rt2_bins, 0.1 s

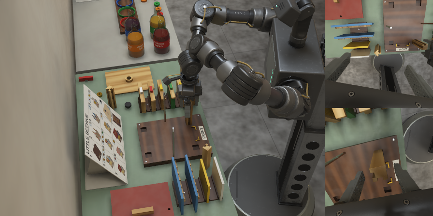R 478 9 926, 0 -1 -100, -96 -29 0, 60. L 465 260 1197, 0 0 -100, 0 -100 0, 110. Base. Camera 398 1385 2382, 10 -67 -73, -99 -12 -3

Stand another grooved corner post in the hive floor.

0 129 118 136 128 128 120 115 128 128 128 128 128 128 0 128 128 128
